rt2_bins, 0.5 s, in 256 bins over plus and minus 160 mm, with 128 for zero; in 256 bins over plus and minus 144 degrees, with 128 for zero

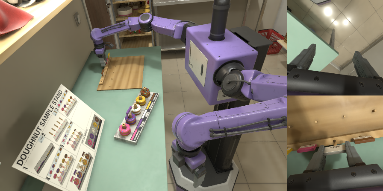R 604 -518 79, 0 0 -100, 21 98 0, 49. L 335 440 171, 0 0 -100, -34 94 0, 94. Base. Camera 472 741 780, -7 -76 -65, -98 18 -10

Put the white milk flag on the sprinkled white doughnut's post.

0 105 205 157 128 128 125 143 128 128 128 128 128 128 0 128 128 128
